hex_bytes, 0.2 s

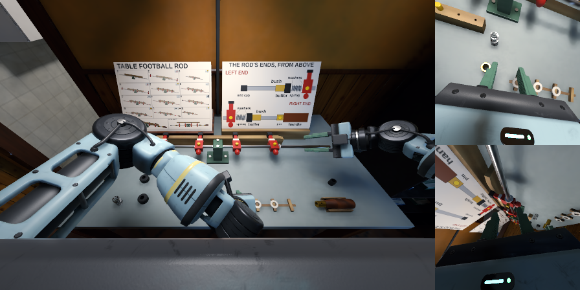R 341 389 380, -70 57 43, -1 60 -80, 38. L 42 469 218, 0 75 66, 100 -3 3, 42. Base. Head 0 46. Camera 1429, 0 72 69, 100 0 0

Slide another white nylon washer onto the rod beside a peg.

800800800800800800A7F7529417F87F289184E9DC800800800800800
